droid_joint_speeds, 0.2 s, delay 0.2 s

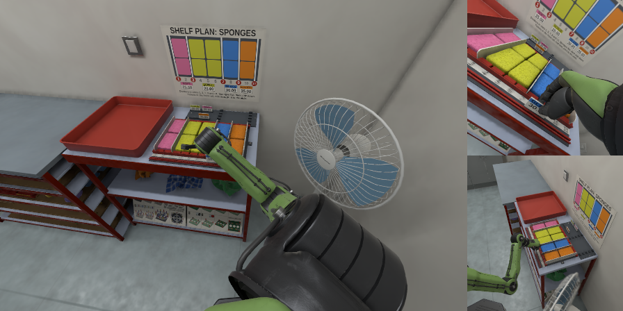R joints 16 32 106 -96 51, 520 -410 66, 5 -6 -100, 60 -80 7, 0, tips 15 40 124, 24 53 125, 7 52 125, -10 43 56. Torso joints 716. Base. Head -49 46. Camera 103 -61 617, 46 -52 -72, -75 -66 0

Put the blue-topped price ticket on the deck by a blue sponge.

[-0.11, 0.02, 0.02, 0.15, 0.12, 1.00, 0.000, 0.000, 0.000, 0.000, 0.000, 0.000, 0.000, 0.000, 0.000, 0.000, 0.000, 0.000, 0.000, 0.000, 0.000, 0.00, 0.00, 0.00]
